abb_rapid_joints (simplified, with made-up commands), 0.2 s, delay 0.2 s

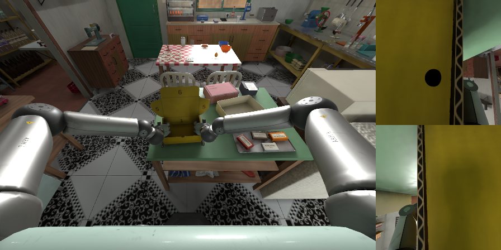R joints 85 26 -121 97 -26 -53 49, 666 -83 43, 78 7 -63, -7 100 2, 4, tips 0 -10 143, 23 12 144, 0 12 146, -23 12 146. L joints 84 34 -120 103 -27 -58 51, 653 159 44, 78 4 -62, -7 100 -3, 4, tips 0 10 143, 23 -12 144, 0 -11 146, -23 -11 146. Torso joints 717. Base. Head 0 49. Camera 130 1 661, 66 0 -75, 0 -100 0
T_ROB_R: MoveAbsJ [85.0,25.6,-121.0,97.4,-25.5,-52.7,49.4], v10, fine, tool0;
T_ROB_R: g_MoveTo 3.7;
T_ROB_R: Set_thumb [0.0,-9.8,143.0];
T_ROB_R: Set_index [23.0,12.1,144.4];
T_ROB_R: Set_middle [0.0,11.6,146.3];
T_ROB_R: Set_ring [-23.0,11.9,146.5];
T_ROB_L: MoveAbsJ [83.8,34.5,-119.7,102.6,-27.1,-57.6,51.4], v10, fine, tool0;
T_ROB_L: g_MoveTo 3.7;
T_ROB_L: Set_thumb [0.0,10.4,143.2];
T_ROB_L: Set_index [23.0,-11.7,143.8];
T_ROB_L: Set_middle [0.0,-11.0,146.3];
T_ROB_L: Set_ring [-23.0,-11.2,146.2];
Set_torso [717.1];
Set_base [0.0,0.0,0.0];
Set_head [-0.1,48.7];

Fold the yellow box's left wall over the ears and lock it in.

T_ROB_R: MoveAbsJ [84.7,25.1,-120.9,96.8,-25.1,-52.7,49.4], v20, fine, tool0;
T_ROB_R: g_MoveTo 0.0;
T_ROB_R: Set_thumb [0.0,-10.8,143.1];
T_ROB_R: Set_index [23.0,13.2,144.4];
T_ROB_R: Set_middle [0.0,10.6,146.3];
T_ROB_R: Set_ring [-23.0,11.9,147.5];
T_ROB_L: MoveAbsJ [83.6,34.1,-119.5,102.3,-26.9,-56.9,51.3], v30, fine, tool0;
T_ROB_L: g_MoveTo 0.2;
T_ROB_L: Set_thumb [0.0,11.4,143.2];
T_ROB_L: Set_index [23.0,-12.7,143.9];
T_ROB_L: Set_middle [0.0,-11.0,147.3];
T_ROB_L: Set_ring [-23.0,-11.2,147.1];
Set_base [0.0,0.1,0.0];
Set_head [0.0,48.7];
